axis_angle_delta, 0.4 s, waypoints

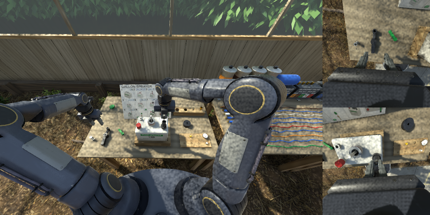R 437 -16 273, 0 0 -100, -2 -100 0, 12. L 438 421 194, 0 -1 -100, 0 -100 1, 47. Base. Head 0 49. Camera 51 2 798, 66 0 -75, 0 -100 0

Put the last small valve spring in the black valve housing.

right position: -0.9 0.0 -0.4; rotation: 0.79 -0.57 -0.23 0.1; gripper: 0.9
left position: 0.0 0.0 0.0
base: 0.0 0.0 0.0
